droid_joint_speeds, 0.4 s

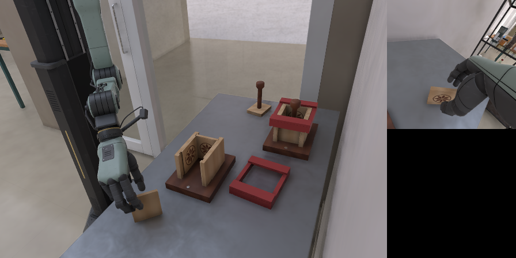R joints 49 1 105 1 -63 23, 465 -381 92, 28 5 -96, 40 -91 7, 54, tips 20 18 149, 31 91 150, 8 90 150, -13 48 80. Torso joints 751. Base. Camera 878 -772 635, -41 73 -54, 89 44 -9

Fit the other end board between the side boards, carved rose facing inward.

[0.09, 0.17, -0.07, 0.35, -0.30, -0.72, 0.65, 0.000, 0.014, 0.000, 0.000, -0.016, 0.000, 0.000, -0.016, 0.000, 0.000, 0.000, 0.000, 0.000, 0.000, 0.000, 0.000]
